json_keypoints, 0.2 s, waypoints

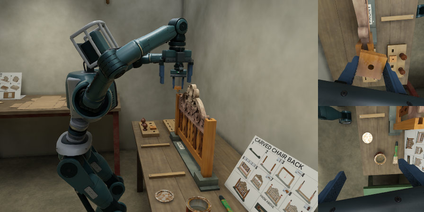R 400 -369 1261, 0 0 -100, 99 17 0, 110. L 592 289 1103, 0 0 -100, -95 30 0, 49. Base. Camera 151 -1310 1419, 18 95 -27, 98 -18 2
{"right": {"points": [399.6, -369.0, 1381.3, 335.8, -380.2, 1261.1, 463.9, -358.3, 1261.4]}, "left": {"points": [591.5, 288.9, 1222.7, 558.5, 299.4, 1102.7, 624.5, 278.7, 1102.7]}, "base": [0.0, 0.0, 0.000]}

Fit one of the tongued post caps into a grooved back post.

{"right": {"points": [399.5, -369.2, 1381.1, 335.6, -380.2, 1261.0, 463.7, -358.3, 1261.2]}, "left": {"points": [600.9, 283.2, 1218.1, 571.3, 285.4, 1098.1, 630.4, 280.9, 1098.1]}}
